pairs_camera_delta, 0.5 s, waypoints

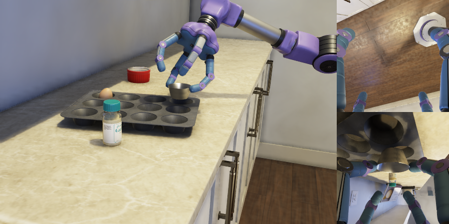R 25 -100 1056, -46 81 -37, 32 -23 -92, 84, tips 0 -56 179, 55 2 178, 0 48 177, -47 0 177. L 344 -6 283, -4 95 31, -10 -31 94, 195, tips 0 110 179, 110 0 179, 0 -110 179, -110 0 179. Camera 356, 4 -95 -31

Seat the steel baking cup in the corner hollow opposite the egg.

R: position x=-13 y=+41 z=-100 rotation rx=+0.1 ry=-4.3 rz=-1.4 grip=-16 thumb thumb_x=+0 thumb_y=+7 thumb_z=-2 index index_x=-8 index_y=-7 index_z=-2 middle middle_x=+0 middle_y=-1 middle_z=+0 ring ring_x=+0 ring_y=+0 ring_z=+0 | L: position x=+0 y=+0 z=+0 rotation rx=+0.2 ry=+0.0 rz=+0.1
